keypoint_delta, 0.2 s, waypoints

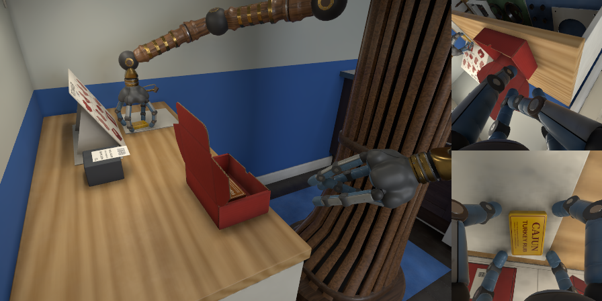R -408 496 1216, 0 100 0, -12 0 -99, 111, tips 0 -65 179, 65 0 179, 0 65 179, -65 0 179. L 243 388 532, -74 57 35, 52 82 -25, 0, tips 0 -29 159, 32 -5 189, -1 -37 190, -32 -3 189. Base. Camera 1382, 1 46 89, 100 -1 0

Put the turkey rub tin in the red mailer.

R500502500499500488502500512t500508500i492500500m500492500r508500500 L500500500t500499499i501500500m500503499r500500500 B500500500
